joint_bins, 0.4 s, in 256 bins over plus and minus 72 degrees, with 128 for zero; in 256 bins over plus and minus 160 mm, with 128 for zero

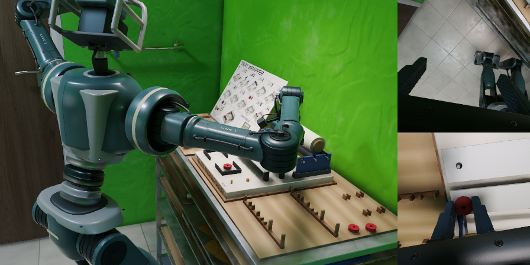R joints 78 79 -70 108 -90 99 -128, 399 -406 100, 0 0 -100, 40 92 0, 26. L joints 2 134 10 94 135 -96 10, 357 412 328, 0 0 -100, 0 -100 0, 110. Torso joints 356. Base. Camera -633 -933 640, 71 60 -37, 66 -75 3

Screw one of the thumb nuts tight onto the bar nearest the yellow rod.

125 128 131 128 128 129 211 36 128 128 128 128 128 128 128 255 128 128 128 128
